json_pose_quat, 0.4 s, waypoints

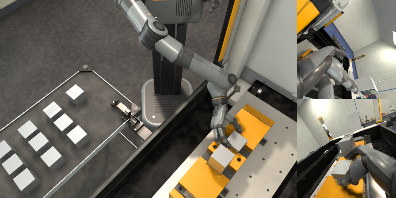R 664 208 1027, 67 56 -49, 68 -73 9, 74, tips 16 2 124, 28 90 125, 6 95 125, -13 42 60. L 335 65 1457, 85 -53 6, -52 -82 21, 96, tips 17 13 122, 29 -106 123, 6 -107 125, -18 -107 121. Camera 1063 -92 1987, -53 -3 -85, 2 100 -5
{"right": {"position": [0.664, 0.208, 1.027], "rotation": [0.146, -0.796, -0.338, -0.481], "gripper": 0.074, "thumb": [0.016, 0.002, 0.124], "index": [0.028, 0.090, 0.125], "middle": [0.006, 0.095, 0.125], "ring": [-0.013, 0.042, 0.060]}, "left": {"position": [0.335, 0.065, 1.457], "rotation": [0.273, 0.677, -0.116, 0.673], "gripper": 0.096, "thumb": [0.017, 0.013, 0.122], "index": [0.029, -0.106, 0.123], "middle": [0.006, -0.107, 0.125], "ring": [-0.018, -0.107, 0.121]}}

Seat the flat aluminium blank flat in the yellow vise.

{"right": {"position": [0.662, 0.206, 1.037], "rotation": [0.147, -0.795, -0.338, -0.481], "gripper": 0.075, "thumb": [0.016, 0.001, 0.124], "index": [0.027, 0.093, 0.125], "middle": [0.006, 0.093, 0.125], "ring": [-0.013, 0.041, 0.066]}}
